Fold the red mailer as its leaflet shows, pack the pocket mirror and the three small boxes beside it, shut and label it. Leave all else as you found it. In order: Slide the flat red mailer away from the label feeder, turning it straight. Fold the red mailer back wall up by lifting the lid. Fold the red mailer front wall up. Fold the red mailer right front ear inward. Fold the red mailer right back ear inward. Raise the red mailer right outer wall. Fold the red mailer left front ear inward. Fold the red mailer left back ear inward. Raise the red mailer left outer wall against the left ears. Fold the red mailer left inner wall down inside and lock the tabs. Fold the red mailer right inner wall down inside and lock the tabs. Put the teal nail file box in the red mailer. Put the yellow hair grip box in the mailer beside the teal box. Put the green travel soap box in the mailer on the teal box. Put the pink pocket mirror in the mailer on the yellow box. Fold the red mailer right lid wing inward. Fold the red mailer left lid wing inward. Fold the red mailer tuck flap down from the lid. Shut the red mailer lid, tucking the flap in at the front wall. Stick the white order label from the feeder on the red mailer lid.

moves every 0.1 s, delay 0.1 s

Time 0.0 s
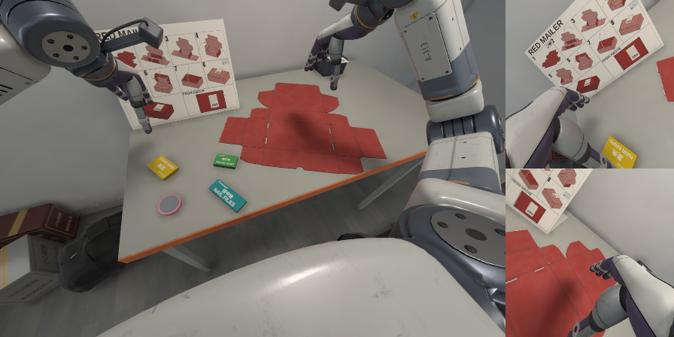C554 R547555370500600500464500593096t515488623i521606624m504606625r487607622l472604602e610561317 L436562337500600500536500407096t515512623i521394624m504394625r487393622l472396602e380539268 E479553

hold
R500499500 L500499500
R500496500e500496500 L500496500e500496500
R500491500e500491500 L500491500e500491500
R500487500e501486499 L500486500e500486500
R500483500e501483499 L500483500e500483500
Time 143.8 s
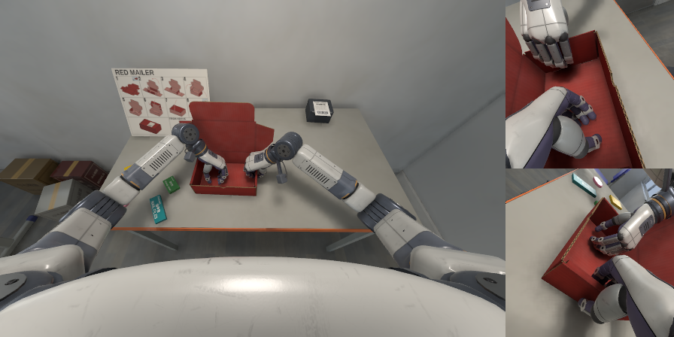C556 R504648342503599511400502507010t517534624i520559624m505559623r488560620l473561609e588612287 L461651337482592466404475485024t515472625i522434625m504434625r488434621l472431609e401606286 E500556

Rt499484500i501520500m500520501r500512501l500512500
Rt499492501m499517501r500508501l500508500
Rt499499501i501500501m499505501r500504501
Ri501495501m500495501
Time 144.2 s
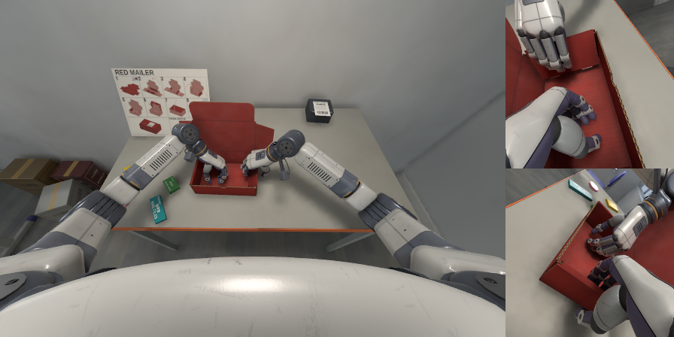C556 R504646342500600509400500507047t515518624i520579625m504579624r488574621l473575609e589612288 L461651337482592466404475485024t515472625i522434625m504434625r488434621l472431609e401606286 E500556

hold
Ri500496500m500495500 Lr497479505
Rm500497500
Ri500497500r500499500
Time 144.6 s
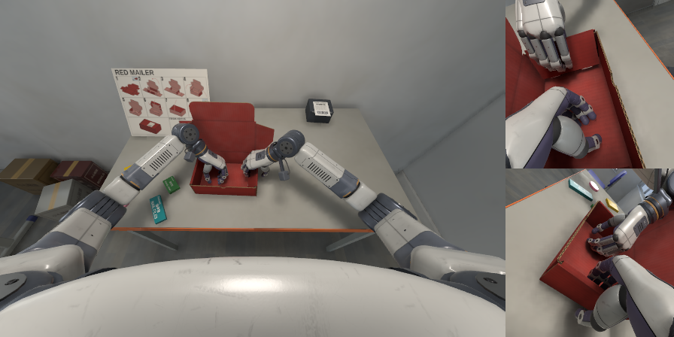C556 R504647342500600509400500507044t515518625i521577626m504577625r488577622l473578609e589612287 L461651336482592466404475485024t515472625i522434625m504434625r488434621l472431609e401606286 E500556

Ri500497500
Rm500498500
hold
Ri500497499m500498499
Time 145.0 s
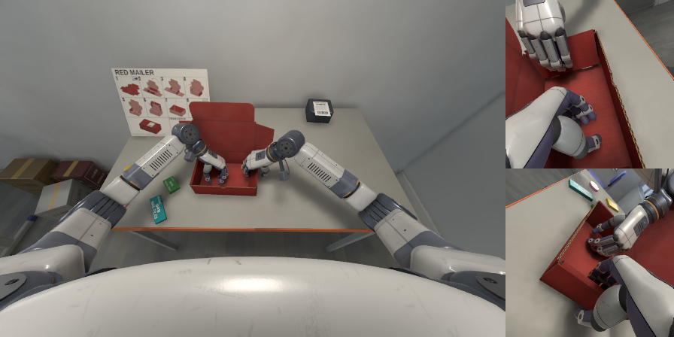C556 R504647342501600509400500507043t515518625i521576626m504576626r488576622l473578609e589612287 L461651336482592466404475485024t515472625i522434625m504434625r488434621l472431609e401606286 E500556

hold
R500502502499500503500t500506500i500498500m500499500r500494500l500496500
R501502504499500509500i500500501
R503503506498499514500t500506500i500501500r500494500l500496500
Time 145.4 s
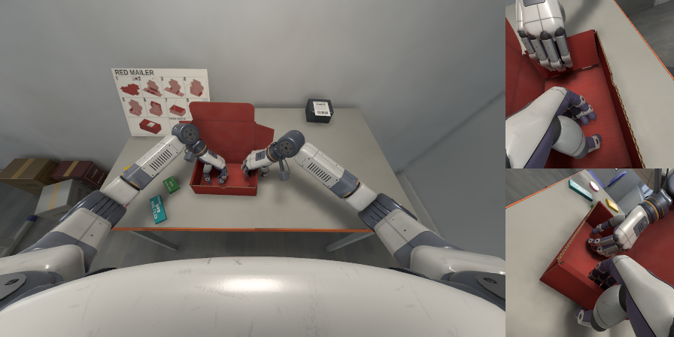C556 R504647342500600509400500507042t515518625i521574625m504575625r488576622l473578609e589612287 L461651336482592466404475485024t515472625i522434625m504434625r488434621l472431609e401606286 E500556

R504503508498499517500t500505500r500499499l500495500 Lr496479505
R504503509497499519500t500505500l500495500
R503503509497500520500t500505500l500495500
R502503508498500517500t500505500r500499500l500498500
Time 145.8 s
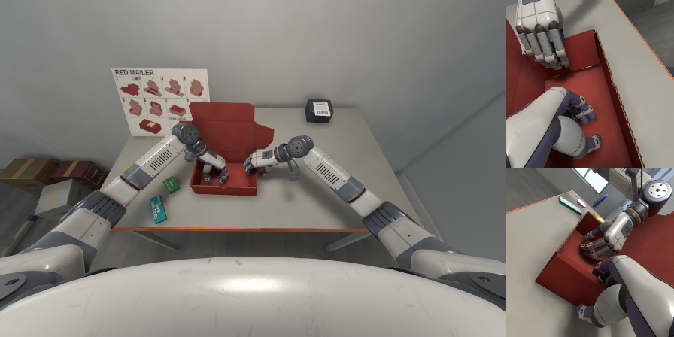C556 R504647344477597506403476506034t515526625i521575625m504574626r488572622l473571609e591615282 L461651336482592466404475485024t515472625i522434625m504434625r487434621l472431609e401606286 E500556

R502503507498500513500t500505500m500501500r499500500l499500500
R502503506499500508500t500505500l499500500
Rt500505500
Rt500507497i500496499m500497499r500499500l499499500 Lr497479505
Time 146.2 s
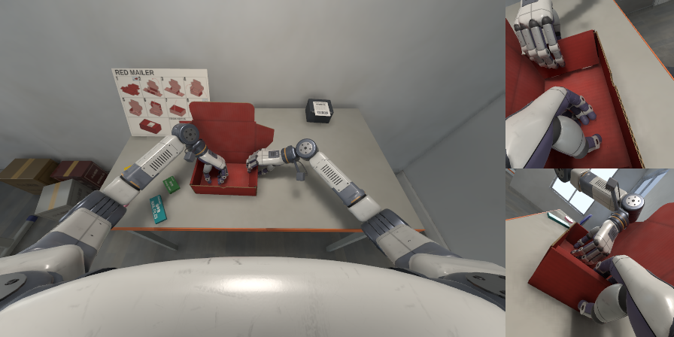C556 R504647345458591503409458506029t515532625i521575625m504575626r487573622l473572609e590618278 L461651336482592466404476485024t515472625i522434625m504434625r487434621l472431609e401606286 E500556

Rt502521491i500488498m500493498r501497499
R499501502499500498500t504533484i499482496m500489497r501495499l499498500
R498501502499500496500t504533483i499484496r501495499l499497500
R496500502499500494500t504530484m500493498r500496500l500496500
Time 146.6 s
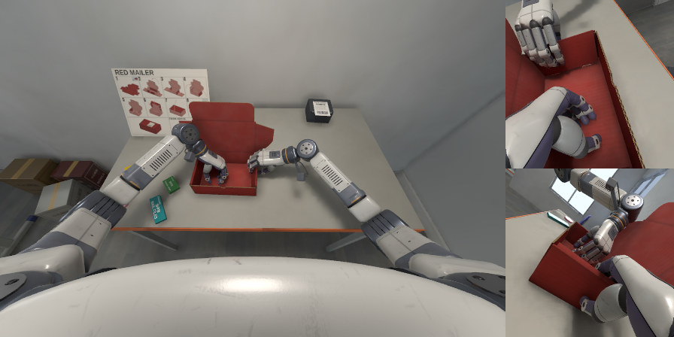C556 R505648346458591504409458506017t516537623i521568624m504570624r487571621l473572609e590618278 L461651336482592466404475485024t515472625i522434625m504434625r487434621l472431609e401606286 E500556

R495500502499501491500t504529485i500489497r500497500l500495500 Lr498478505
R494500502499501489500r500497500
R494501502499501489500t504529485m500495499r500497499l500496499 Lr498477504
R494502502498500489500t503529484i500489497r500497499l500496499
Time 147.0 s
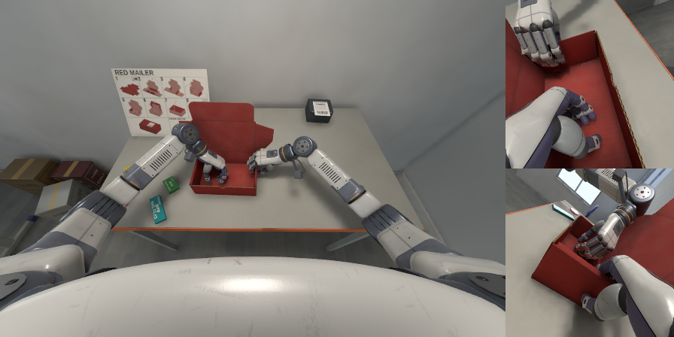C556 R505649346471596503405470506007t516542622i521563623m504564623r488566621l473569609e590615282 L461651337482592466404475485024t515472625i522434625m504434625r488435621l472431609e401606286 E500556

R494502502498500489500m500495499r500497499
R494503502499500491500
R494503501499500495500r500498500l500498500
Lr497478505
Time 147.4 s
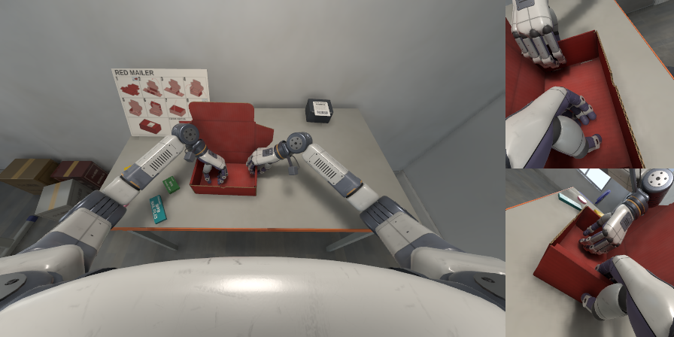C556 R505649346483599502402483507004t516543622i521562623m504563623r488564620l473567608e589613286 L461651337481592466404475485024t515472625i522434625m504434625r488434620l472431609e401606286 E500556

Rr500498500
Rr500497500l500498500
Rt503528485
hold
Rr500496499 L497513496
L497503496
L498491495497501502500
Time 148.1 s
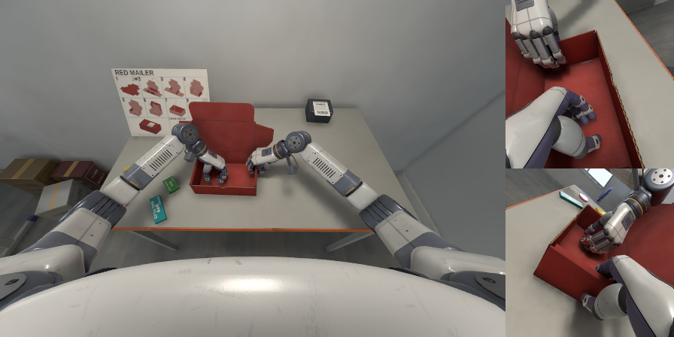C556 R505649346486599501401486507004t516543622i521561623m504563623r488563621l473565609e589612287 L461651337481592466404475485024t515472625i522434625m504434625r487434621l472431609e401606286 E500556

L504482493502503503500
Rt502528485 L511477492509505503500r499486501
Ri499485495m501493498r501496499 L515475491514507504500r502509499
Rr501496499 L516476489517507505500r502517498
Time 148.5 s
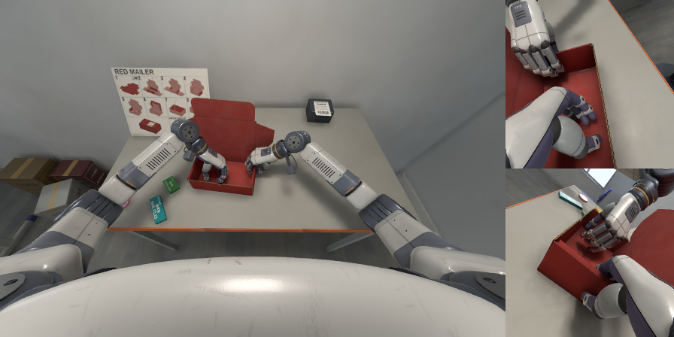C556 R505648345485599501401485507003t517545621i521564624m504564623r487563621l473564609e590612286 L463644333477593471405473487024t515472625i522434625m504434625r485412626l472431609e400604285 E500556

Rm501492498 L516477489518507505500r502517498
L517479489518508504500r501511497
L523482490516508505500
L531485490514507506500
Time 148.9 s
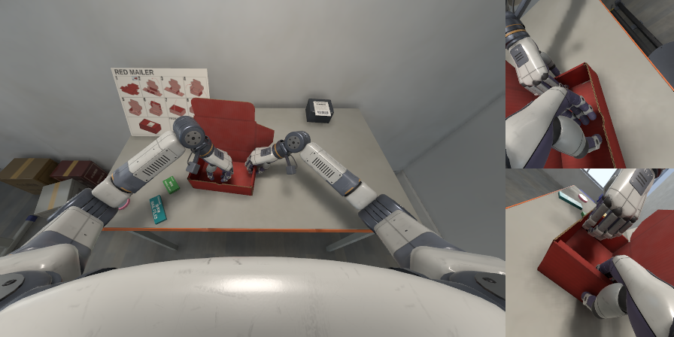C556 R505649346485599501401485507003t517545622i521564624m504563623r488563621l473564609e589612286 L468636331470595494405470489024t515473625i522434625m504434625r487429624l472431609e398603285 E500556

L543489491511506507500
L552492491508506507500
L552495492507505507500
Rt500526486i499484494r500496498 L545496493506504507500
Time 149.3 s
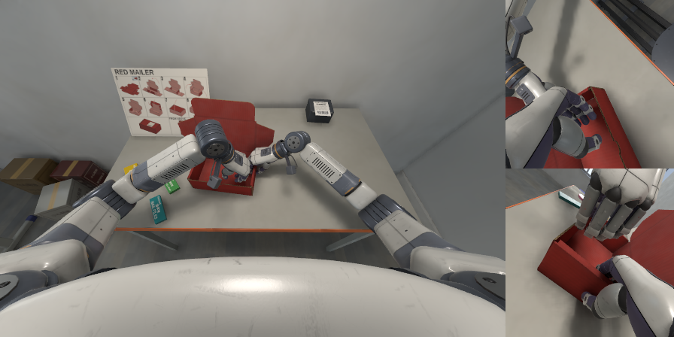C556 R505649346485599501401485507003t517545622i521564624m505563624r488563621l473564609e589612286 L484630327461591516408462492024t515473625i522434625m504434625r487433622l472431609e410604293 E500556

L527498496
L510499499501501501500
hold
hold
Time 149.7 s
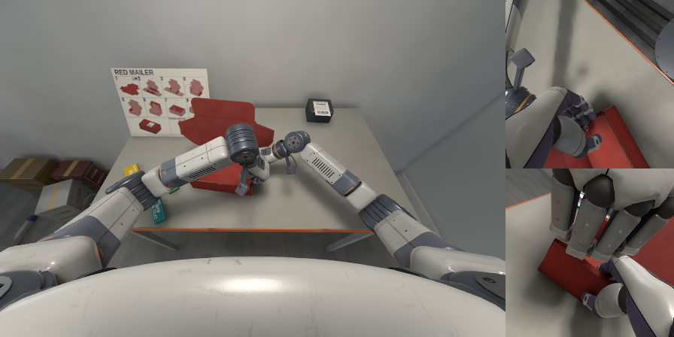C556 R504649345485599501401485507003t516545622i520564624m505563624r487563620l473564609e589612286 L496628326456587523410456493024t515473625i522434625m504434625r487433622l472431609e422604299 E500556

L498501501500506499500
L498503502501510499500
L497507502501509499500
L498511501501506499500
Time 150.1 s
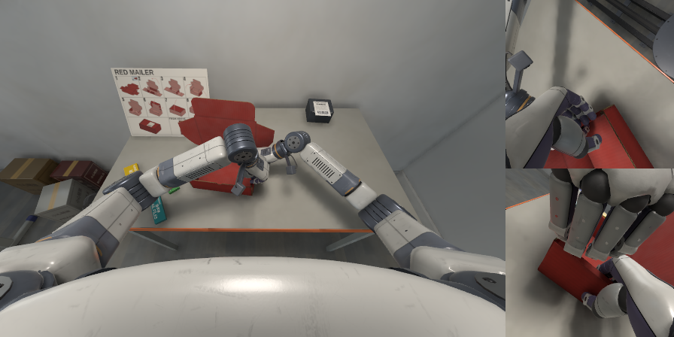C556 R505649345485599501401485507003t516545622i520564624m505563624r487563620l473564609e589612286 L496629326459587526409457499024t515473625i522434625m504434625r487433622l472431609e420603299 E500556

L499514500
Rt500526486m500492496 L499514499500501500500
L498515498i500496501
L497516498i500492503
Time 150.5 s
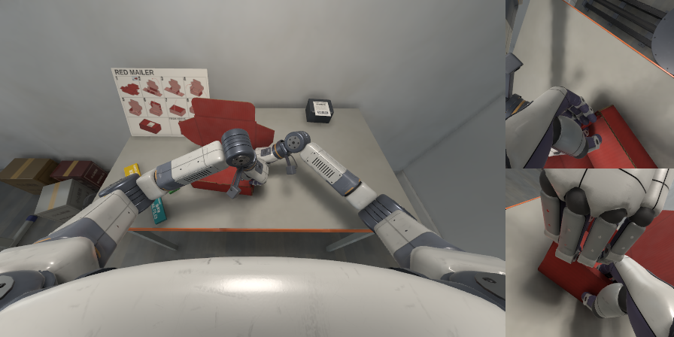C556 R505649346485599501401485507003t516545622i520564624m504563624r487563620l473564609e589612286 L496632326462587530409459504020t515473625i521440623m504435625r487433622l472431609e418604298 E500556

L496515499i501489504m500497501
Li501485505m500495502
Rt500524487i501483494m500491496 Li502482505m500494502
Li502479505m500493503
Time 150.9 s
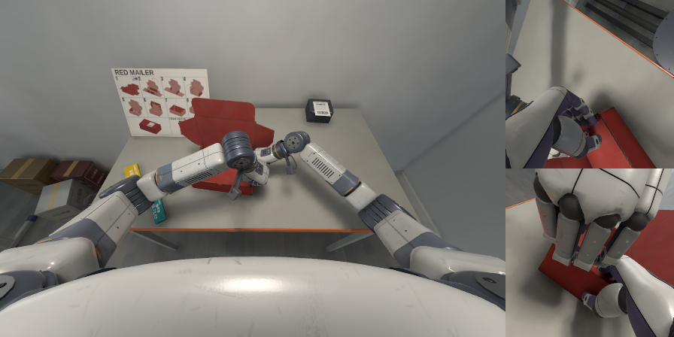C556 R505649346486599501401486507003t516546622i520564624m504564624r487563621l473564609e589612287 L497633326463588530409460504016t515472625i520445622m504438624r487433622l472431609e418605297 E500556

Li502477505m500492503
Li503475505m500492503
Li503473505m500491503
R499502500500500499500t498519491i499485495m501492497 Li503472505
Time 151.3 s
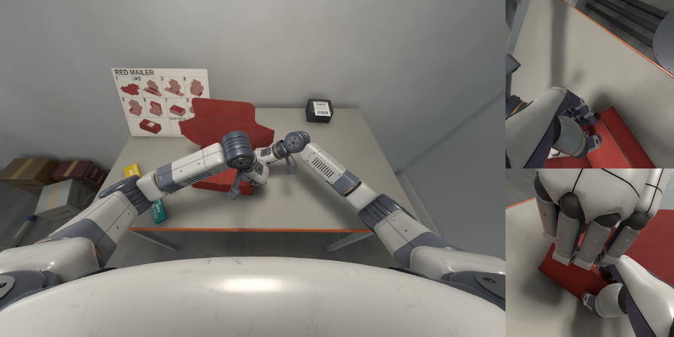C556 R505649346486599501401486507003t516546622i521564624m504564624r487563621l473564609e589612287 L496633326463588530409460504017t515472625i520443622m504437624r487433622l472431609e418605297 E500556

R499502500500500497500t498516493i499487496r501496499 Li504470505m499491503
R499502500500500495500t497513494i500488496m501493497r501497499 Li504469505
R499502501499500495500t497512495i500489497 Li504468504m499491503
R499502501499500496500t497511495i500490497m500494497 Li505467503
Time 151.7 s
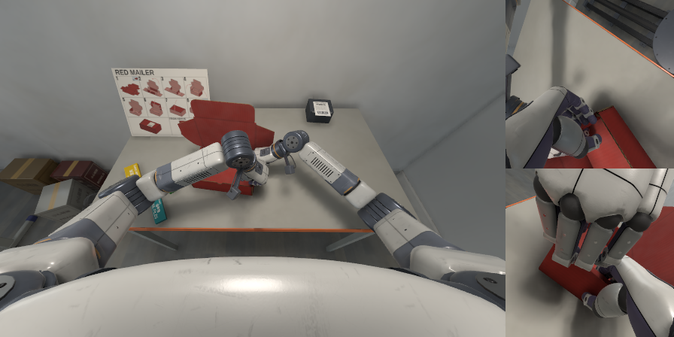C556 R505649346489599501401489507004t515545622i521564624m504564624r488563621l473564609e589612288 L496633327463588530409460504020t515472625i520441624m504434625r487433622l472431609e418605297 E500556

Rt497510496m500494498 Li505466503
Ri500491498r500498499 Li505465502
Rt498510496m500495498 Li505464502
Li505463502m500494503
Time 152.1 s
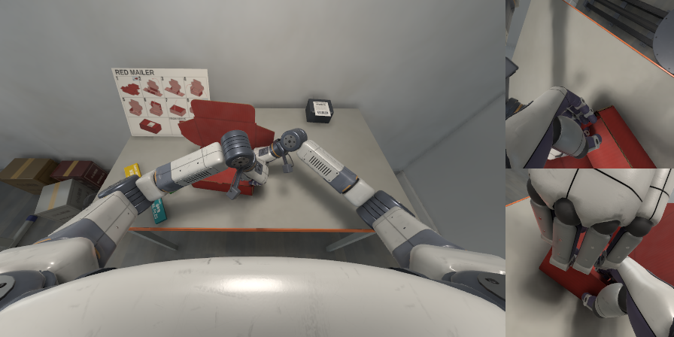C556 R505649346493600501401493507004t515545622i521564624m504564624r488563621l473564609e588611289 L496633327463588530409460503021t515472625i521440624m504433625r487433622l472431609e418605297 E500556

Li505462501m500495503
Ri500492497r500499500 Lm500496503
Rm501495498 Lm500497502
Lm500498501
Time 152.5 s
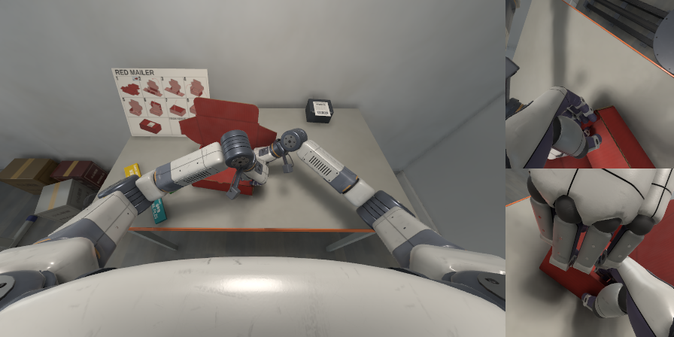C556 R505649346493600501401493507005t515544623i521564625m504563624r488563620l473564609e588611289 L496632327463588531408460504024t515472625i521436625m504431626r487433622l472431609e418605297 E500556

Lm500499501
L496518500m500500501
L496520500m500501500
L495522500
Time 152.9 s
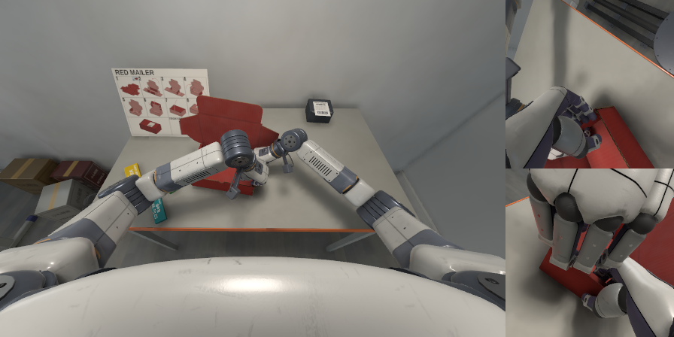C556 R505649346493600501401493507005t515544623i521564624m504563624r488563621l473564609e588611289 L496632327463588531408461504025t515473625i521435625m504430627r487433622l472431609e418605297 E500556

L494523500m500501499
L494524500
L494525500498500505500
Rt500511496m500494498r500498499
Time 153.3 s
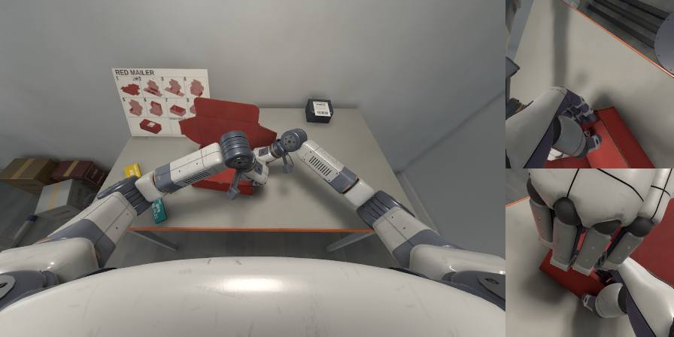C556 R505649346493600501401493507005t515544623i521564624m504563624r488563621l473564609e588611289 L497633327464588531408461504021t515473625i521439624m504434625r487433622l472431609e417605297 E500556

hold
hold
L496518500499499503500m501495502
L497513500499500502500m501494502
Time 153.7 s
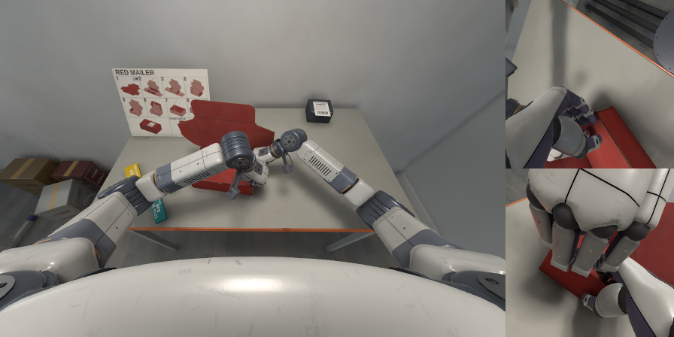C556 R505649346493600501401493507005t515544623i521564624m504563624r488563620l473564609e588611289 L496633327463588531408460504018t515473625i521442623m504437624r487433622l472431609e418605297 E500556

L498506500499500501500i504460502m501494502
L498498500500501500500
L495491502500500501500m500499500
R500502501t501514494r500500501 L487486505i503480499m499502499
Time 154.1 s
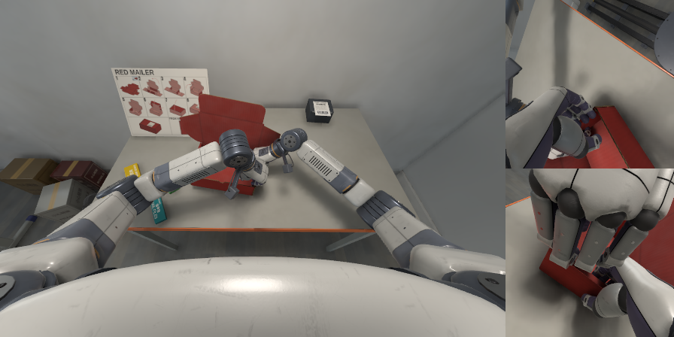C556 R505649346493600500401493507005t515543623i521563624m504563624r488562620l473564609e588611289 L496631326465588531408462504031t515472625i522423626m505431626r487433622l472431609e417604297 E500556

R506501500500498500500t502517493i500496499m500496498 L474481510499500502500i501498500m499503499
R513502499500495499500 L461485514499500502500i498512502
R520502499500493499500t501513495i500492498m500494497r500497499 L461491516497497500500i497525501
R523502499500492500500t500510496i500489497m501492497 L468496515495495497500i497525499
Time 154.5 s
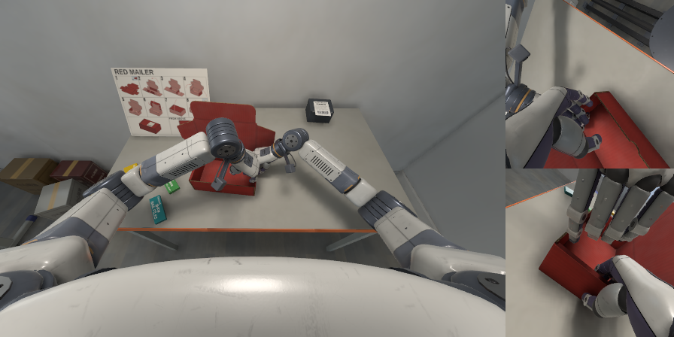C556 R507649345493600500400493504005t515545622i521565625m504564624r488564621l473564609e589611288 L486625329463588530409460505038t515473625i524407626m504433625r487433622l472431609e410600297 E500556

R523502499500492500500 L479501512492493493500i498517498
R519502499500493500500 L487505510490491490500i499508499
R511502499 L492507508490489489500
L492507509490489489500i500501500
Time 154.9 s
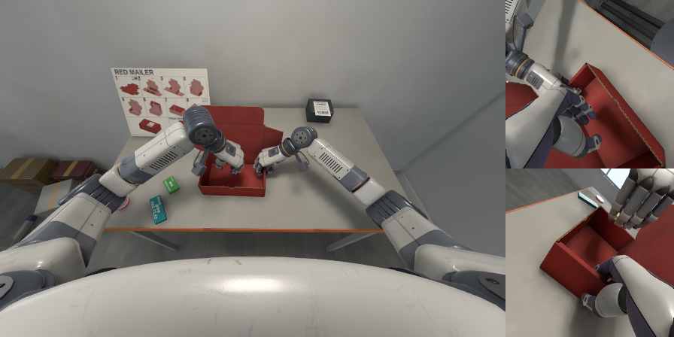C556 R515649344493600500401493493004t516544623i522564625m505563624r488562621l473564609e593609287 L477625334469593518405468500025t515473625i521433626m504433625r487433622l472431609e402599292 E500556

L492507509490490489500
L491507508489490489500
L492507507490490489500
L493506506492492491500
